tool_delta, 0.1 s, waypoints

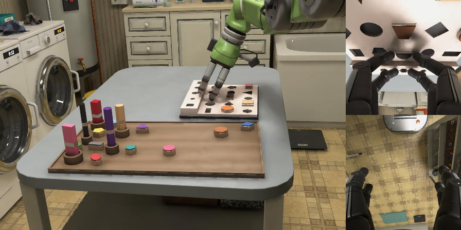R 554 274 768, 0 100 0, -94 0 34, 126, tips 18 -74 147, 18 74 147, -18 74 147, -18 -74 147. L 77 364 1095, -41 91 9, -21 1 -98, 33, tips 18 25 147, 18 -24 146, -18 -17 145, -18 17 145. Base. Camera 401, -2 37 93, 100 5 0

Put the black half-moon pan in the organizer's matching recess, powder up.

R499500500500500500500 L501500500500498500511t500504500i500495500m500491502r500508501 B500501499
